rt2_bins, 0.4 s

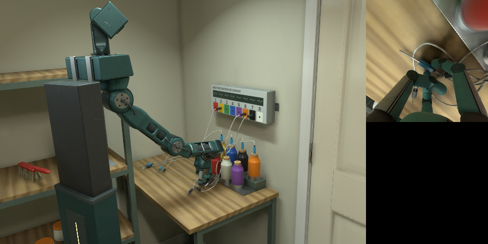R 554 -62 18, 2 17 -98, -9 -98 -17, 30, tips 0 29 107, 17 10 152, -18 10 153. Base. Camera -727 -948 755, 77 59 -25, 60 -80 -5

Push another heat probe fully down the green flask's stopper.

0 128 128 128 128 128 128 244 128 128 128 113 120 122 142 120 122 128 128 128
